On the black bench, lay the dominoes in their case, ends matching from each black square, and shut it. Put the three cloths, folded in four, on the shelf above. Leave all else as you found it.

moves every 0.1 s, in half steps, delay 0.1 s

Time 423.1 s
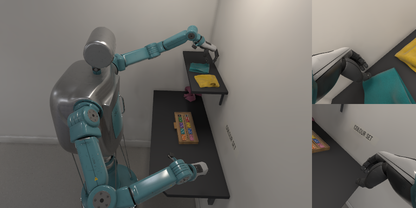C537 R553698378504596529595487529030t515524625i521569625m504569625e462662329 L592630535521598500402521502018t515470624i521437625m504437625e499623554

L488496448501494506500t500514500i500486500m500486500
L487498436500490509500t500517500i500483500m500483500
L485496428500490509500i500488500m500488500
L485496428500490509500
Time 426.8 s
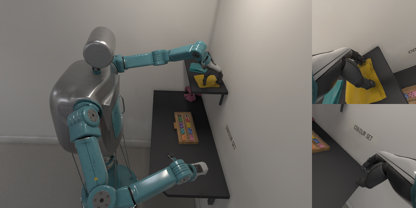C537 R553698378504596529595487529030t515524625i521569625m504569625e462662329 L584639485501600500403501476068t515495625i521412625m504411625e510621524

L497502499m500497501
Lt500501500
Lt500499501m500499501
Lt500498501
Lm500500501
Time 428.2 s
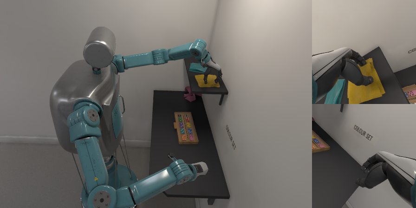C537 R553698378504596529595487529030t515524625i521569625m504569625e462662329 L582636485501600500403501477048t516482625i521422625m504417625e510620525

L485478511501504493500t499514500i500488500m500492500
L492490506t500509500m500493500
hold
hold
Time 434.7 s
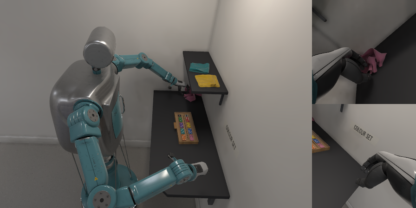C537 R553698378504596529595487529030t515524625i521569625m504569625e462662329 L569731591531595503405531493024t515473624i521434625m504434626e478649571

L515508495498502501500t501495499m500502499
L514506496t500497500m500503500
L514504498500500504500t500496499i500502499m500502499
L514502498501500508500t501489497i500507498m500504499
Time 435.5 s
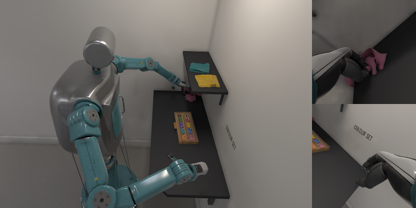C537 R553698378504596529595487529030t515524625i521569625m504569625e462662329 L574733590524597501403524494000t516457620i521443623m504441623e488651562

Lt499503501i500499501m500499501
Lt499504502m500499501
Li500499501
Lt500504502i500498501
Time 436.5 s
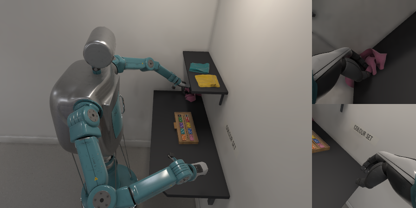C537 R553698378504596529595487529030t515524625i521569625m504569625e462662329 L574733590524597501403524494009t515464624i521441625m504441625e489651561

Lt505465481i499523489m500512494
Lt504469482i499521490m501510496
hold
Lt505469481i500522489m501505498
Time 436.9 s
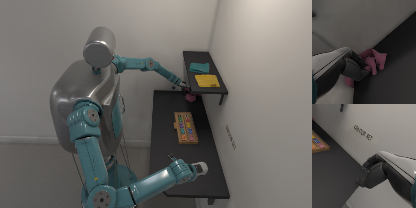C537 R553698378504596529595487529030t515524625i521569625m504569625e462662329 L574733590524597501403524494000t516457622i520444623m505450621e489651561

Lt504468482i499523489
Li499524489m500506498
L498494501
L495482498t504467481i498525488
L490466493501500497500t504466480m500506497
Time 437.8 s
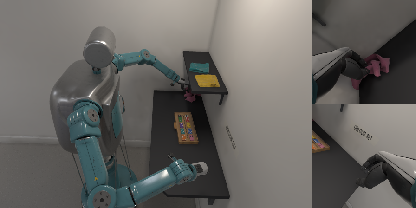C537 R553698378504596529595487529030t515524625i521569625m504569625e462662329 L571723588527596502404527495000t517457622i522444624m505452621e480641572

L474450470498508496500t504465480
L474452470498510496500
L475456468498510495500t504465479
L474458466499510494500t504465479i497527486m501505497
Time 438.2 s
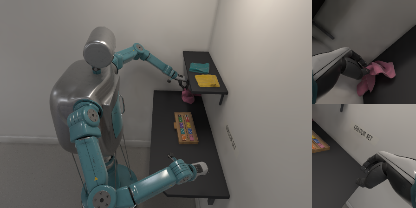C537 R553698378504596529595487529030t515524625i521569625m504569625e462662329 L566712582530595500405530501000t517457623i522444625m504453621e469634580

L476458465500510496500
L475458463498510496500
L476460460498508496500
L475460463498508496500
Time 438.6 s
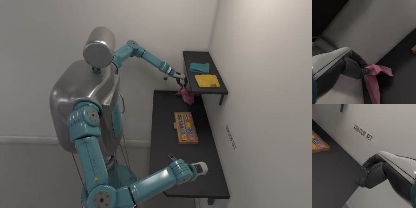C537 R553698378504596529595487529030t515524625i521569625m504569625e462662329 L561702574534594497406534507000t517457623i522444625m505453621e459631583

L475458463498510496500
L479464468498510496500
L484474474499506498500
L491484484499504498500
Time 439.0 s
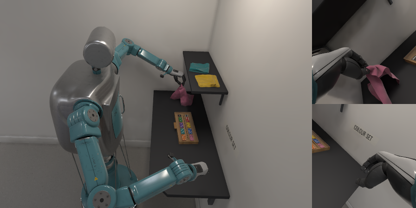C537 R553698378504596529595487529030t515524625i521569625m504569625e462662329 L556694566536593495408537513000t517457623i522444625m505453621e451629586

hold
hold
hold
hold
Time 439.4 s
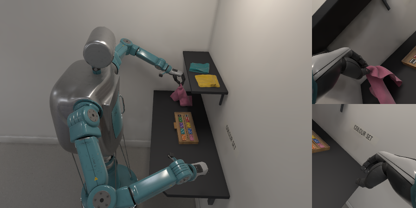C537 R553698378504596529595487529030t515524625i521569625m504569625e462662329 L555692564537593494408538515000t517457623i522444625m505453621e450630586

hold
hold
hold
hold
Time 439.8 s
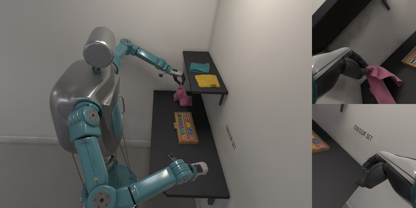C537 R553698378504596529595487529030t515524625i521569625m504569625e462662329 L555692564537593494408538515000t517457623i522444625m505453621e450630586

hold
hold
hold
hold
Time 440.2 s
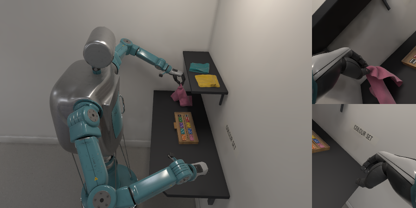C537 R553698378504596529595487529030t515524625i521569625m504569625e462662329 L555692564537593494408538515000t517457623i522444625m505453621e450630586

hold
hold
hold
hold
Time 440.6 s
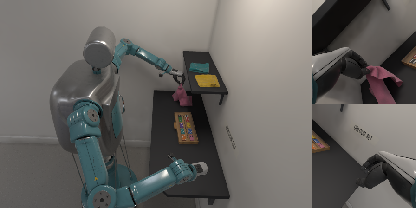C537 R553698378504596529595487529030t515524625i521569625m504569625e462662329 L555692564537593494408538515000t517457623i522444625m505453621e450630586

L499496498
L497494497
L496488495500502500500
L492484493
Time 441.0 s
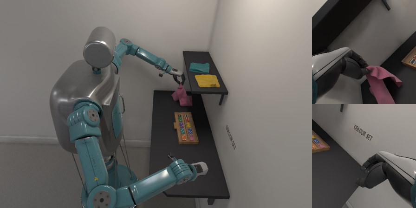C537 R553698378504596529595487529030t515524625i521569625m504569625e462662329 L554691564537593494408538515000t517457623i522444625m505453621e449630586

L489480490500504500500
L487474490500504500500
L484466488500504500500
L482460484500506500500
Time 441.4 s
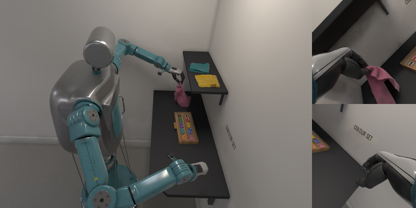C537 R553698378504596529595487529030t515524625i521569625m504569625e462662329 L552687562537593493409537517000t517457623i522444625m505453621e445631587

L479456483500508500500
L478454481500508500500
L479450477500508500500
L479442472500508500500
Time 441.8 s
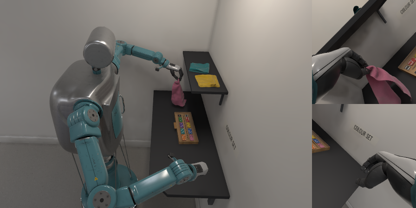C537 R553698378504596529595487529030t515524625i521569625m504569625e462662329 L548677559537593491410538521000t517457623i522444625m505453621e440633587

L479440468500508500500
L481440462500508500500
L483434457500508500500
L485430452500510500500
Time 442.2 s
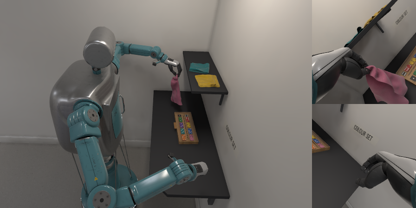C537 R553698378504596529595487529030t515524625i521569625m504569625e462662329 L543665552536593489411538527000t517457623i522444625m505453621e437634587

L486432445501510502500
L487436438498510501500
L490450428497508499500
L493464420499508498500
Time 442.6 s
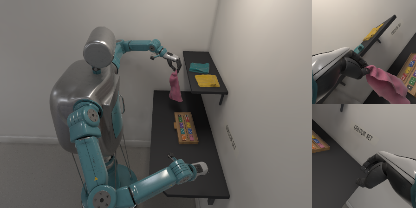C537 R553698378504596529595487529030t515524625i521569625m504569625e462662329 L540650540535593487413538533000t517457623i522444625m505453621e440630587

L496476412499508498500
L498482407499506498500
L498484402499506498500
L496484399498508496500
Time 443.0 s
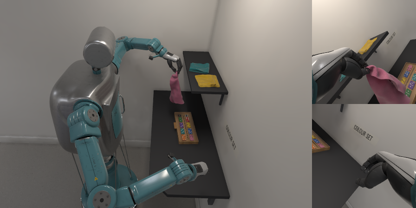C537 R553698378504596529595487529030t515524625i521569625m504569625e462662329 L539644522536592485416539537000t517457623i522444625m505453621e449624586

L497488401497508497500
L499492404497506499500
L500500406500504500500
L499504404499504498500e573458457
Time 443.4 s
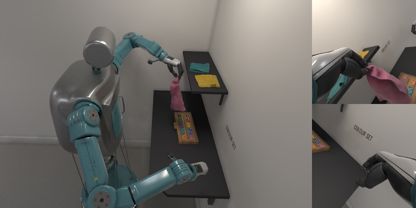C537 R553698378504596529595487529030t515524625i521569625m504569625e462662329 L538641500536592482418540541000t517457623i522444625m505453621e463616581

L499508404499504498500
L500508406500504500500
L500508408498504501500
L502508411498504501500e565476434
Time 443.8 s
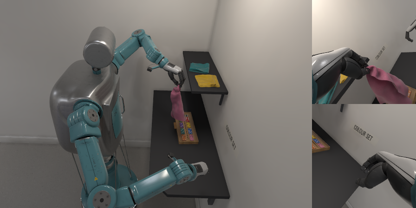C537 R553698378504596529595487529030t515524625i521569625m504569625e462662329 L538643480536591481419540543000t517457623i522444625m505453621e480608570

L503510420500504500500
L504512426
L507516429499502498500
L511516432499504498500
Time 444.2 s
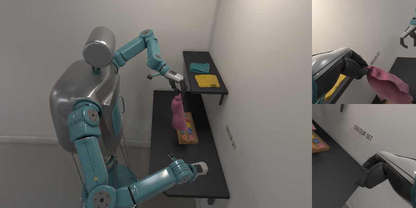C537 R553698378504596529595487529030t515524625i521569625m504569625e462662329 L539645462535592480420540545000t517457623i522444625m505453621e493604555

L510516439e534500443
L509514448500502500500e526498447
L509512452e523500453
L507512453500502500500
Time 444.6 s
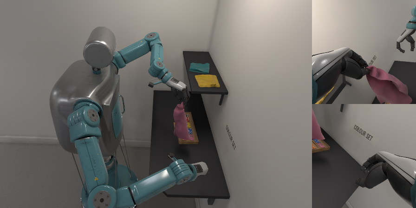C537 R553698378504596529595487529030t515524625i521569625m504569625e462662329 L541648448535591480421541546000t517457623i522444625m505453621e501604543

L506510460
L506508469
L505508476
L504506479
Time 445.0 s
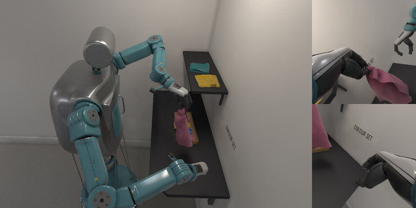C537 R553698378504596529595487529030t515524625i521569625m504569625e462662329 L543651440535591480422540547000t517457623i522444625m505453621e504605534

L502502484
L500502491500502500500
hold
hold
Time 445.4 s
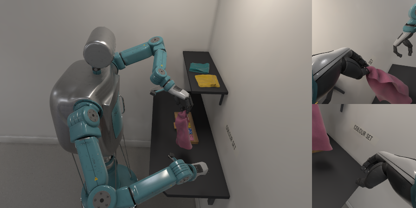C537 R553698378504596529595487529030t515524625i521569625m504569625e462662329 L543651436535591479422540547000t517457623i522444625m505453621e506606531

L500500500
hold
hold
hold
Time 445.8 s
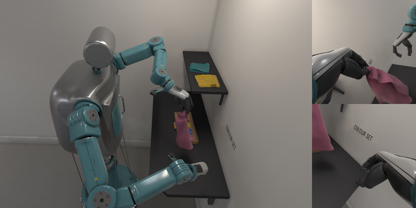C537 R553698378504596529595487529030t515524625i521569625m504569625e462662329 L543652436535591479422540548000t517457623i522444625m505453621e506606531

hold
hold
hold
hold
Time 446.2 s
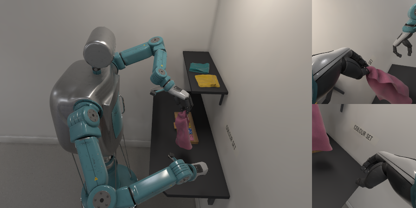C537 R553698378504596529595487529030t515524625i521569625m504569625e462662329 L543652436535591479422540548000t517457623i522444625m505453621e506606531

hold
hold
hold
hold
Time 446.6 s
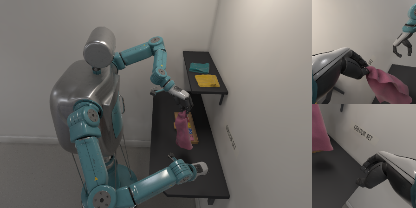C537 R553698378504596529595487529030t515524625i521569625m504569625e462662329 L543652436535591479422540548000t517457623i522444625m505453621e506606531

Rt500499500i500501500m500501500
Rt500497500i500503500m500503500 L500500500500502500500
R498500501503500501500 L499500498500504500500
R498500501503498503500 L497500499500506500500
R498500501503498503500 L496500500501508502500
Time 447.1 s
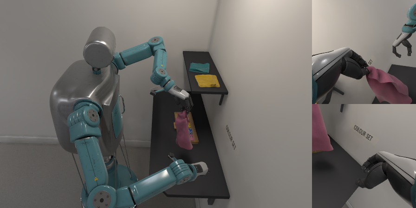C537 R553698378504595530595487529035t515522625i521572625m504572626e462662329 L543652436534591479423540549000t517457623i522444625m505453621e506606531

R499498503505498502500 L496502500503512501500
R497498503506498504500 L496502500503514501500
R497500503506498504500 L495502498503514501500
R498500505508498503500 L493502499503516501500e494492507
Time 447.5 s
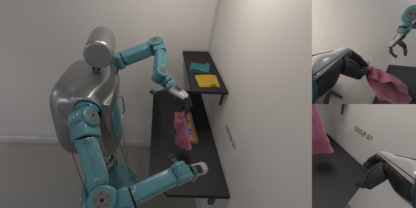C537 R552697379501594533595488530036t515521625i521572625m504572626e462662329 L542652436532592477427539555000t517457623i522444625m505453621e505607533

R498498505509496505500 L492502497503520503500
R497498503510496507500 L492502497503522503500
R497498503510496507500 L492502497503522503500
R495500504510496507500 L490504498503524503500
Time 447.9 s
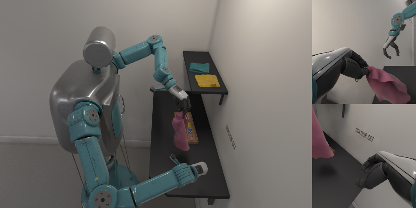C537 R552697380497592539594490532036t515521625i521572625m504572626e463663330 L540652435528593475434537566000t517457623i522444625m505453621e504605535

R494500507512496508500 L488504499503526503500
R494500507512496508500 L488504497504528505500
R494500507512496508500 L488502497506528504500
R494500507513494510500 L487504495506530504500
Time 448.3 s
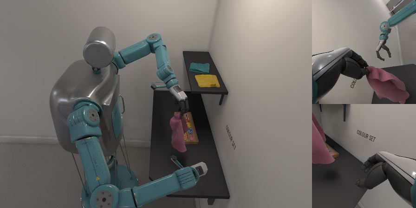C537 R550697381491588546594492534036t515521625i521572625m504572626e464664331 L537653434520594474447533578000t517457623i522444625m505453621e503603537

R494500507515494509500 L487504495506532504500e493476490
R496498506515496509500 L489504496505532502500e499494494
R494500507515496509500 L489502496505532502500e510522498
R494498507515494509500 L487504495506532504500
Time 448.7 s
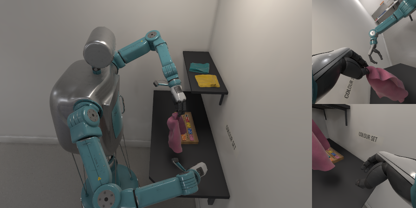C537 R549696383483582555593494536036t515521625i521572625m504572626e465665333 L535654433512596474466529590000t517456623i522444625m505453621e502600536

R493500510515494509500 L485504496506534504500
R493500510516494511500 L484506494506536504500
R494500507516494511500 L484506494506536504500
R494498507515494509500 L484506494503536503500
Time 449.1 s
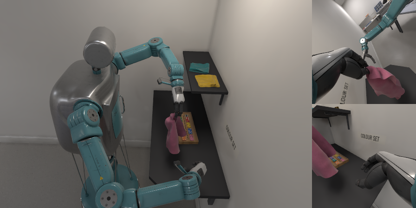C537 R547696385475574563592497540036t515521625i521572625m504572626e467667335 L531655432504597476488524596000t517456623i522444625m505453621e506610535

R493500510515494509500 L485504496502536499500
R493500510516494511500 L485504496501536497500
R493500510516494511500 L486504493504536498500e509518472
R495500509515494509500 L486506493504534498500e509512467
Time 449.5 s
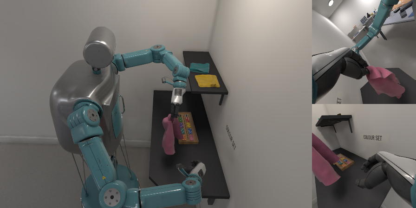C537 R545695388468564570590498544036t515521625i521572625m504572626e469669338 L528656432497598478514522597000t517456623i522444625m505453621e509619531

R495500509515494509500 L486504493504532498500
R494498507513494510500 L487504495504532498500
R493500510513496510500 L487504495502532499500
R493502508513496510500 L487504495502530499500
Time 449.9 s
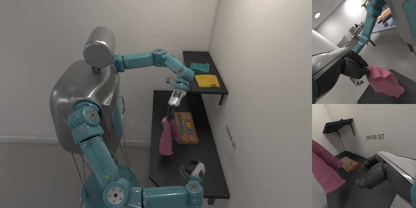C537 R544695390460554574588499547036t515521625i521572625m504572626e471670340 L525657430493598482538519591000t517456623i522443625m505453621e510622524

R494500507515494509500 L487504495504530498500
R495500509512494508500 L487504495504528498500
R494500507512496508500 L488504497502528499500
R494500507511496506500 L489504496502524499500e500496471
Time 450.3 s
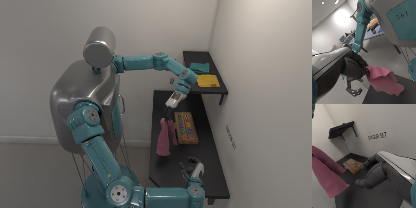C537 R542695391454543578586500551036t515521625i521572625m504572626e473672343 L522658429491599486557517580000t517456623i522443625m505453621e511624516

R496500506510496507500 L489504496504522498500
R496500506510496507500 L491502495504522498500
R496500506509496505500 L491502495502522499500
R498500505509498505500 L492502497502518499500
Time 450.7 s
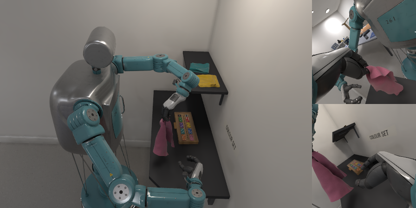C537 R541694393450535579585500553036t515521625i521572625m504572626e475673346 L519658429489599489571515569000t517456623i522443625m505453621e512623510

R497500503506498504500 L493502499502514499500
R497500503506498504500 L493502499502514499500
R497500503506498504500 L495502498500512500500
R497500503503498503500 L497502497500510500500
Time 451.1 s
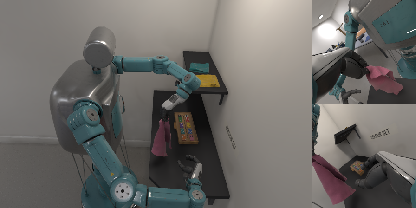C537 R540694394448529580584500555036t515521625i521572625m504572626e476674347 L518659428488599492579514560000t517456623i522443625m505453621e511624505

L497502499500506500500
R499500503501500502500 L497500499502504499500
R501500502503500501500 L498500501502504499500
hold
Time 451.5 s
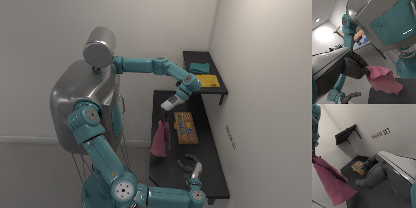C537 R540694394447527580583500555036t515521625i521572625m504572626e476674348 L517659428488599492582514556000t517456623i522443625m505453621e511624503

hold
hold
hold
hold
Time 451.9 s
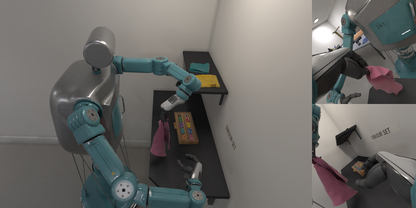C537 R540694394447526581583500555036t515521625i521572625m504572626e476674348 L517659428488599493582514555000t517456623i522443625m505453621e511624503

hold
hold
R497500503t500503500i500499500m500499500
R494500507t500509498i500495499m500497499
R490500513497500499500t500503500i500498500m500497500
